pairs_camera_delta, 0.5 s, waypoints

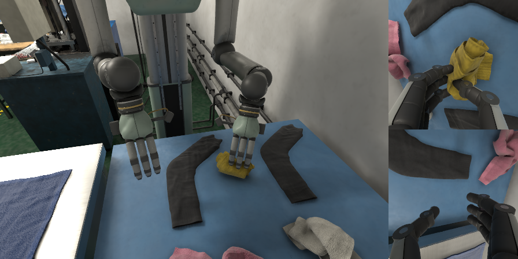R -127 94 524, 15 94 30, 32 24 -91, 50, tips 0 -35 145, 23 32 146, 0 33 147, -23 33 146. L 141 102 625, -14 97 19, 27 -14 95, 6, tips 0 8 142, 23 -8 145, 0 -16 147, -23 -6 144. Base. Camera 1378, -2 -78 -62

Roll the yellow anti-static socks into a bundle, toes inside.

R: position x=+0 y=+0 z=+0 grip=+1 thumb thumb_x=+0 thumb_y=-1 thumb_z=+0 index index_x=+0 index_y=+1 index_z=+0 middle middle_x=+0 middle_y=+0 middle_z=+0 ring ring_x=+0 ring_y=+0 ring_z=+0 | L: position x=+1 y=-7 z=+1 rotation rx=-16.3 ry=-5.0 rz=+5.1 grip=-6 thumb thumb_x=+0 thumb_y=-9 thumb_z=-4 index index_x=+0 index_y=+5 index_z=-2 middle middle_x=+0 middle_y=+12 middle_z=-4 ring ring_x=+0 ring_y=+2 ring_z=-1 | base forward=+0 left=+0 turn_left=+0.0
